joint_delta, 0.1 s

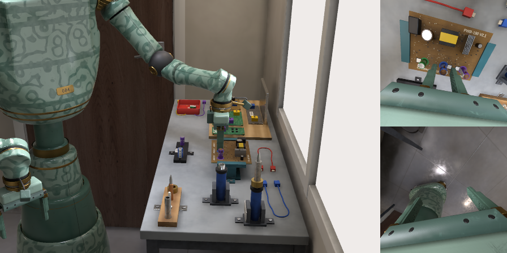R joints 18 42 -56 94 62 -84 69, 318 -261 798, 0 0 -100, 0 -100 0, 110. L joints 31 23 -14 68 64 -115 83, 488 351 898, -1 0 -100, 66 -75 -1, 33. Torso joints 476. Base. Camera 1349 -665 1501, -65 66 -38, 71 70 0

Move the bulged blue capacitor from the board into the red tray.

R500500500500500500499500 L497501500500497507496500
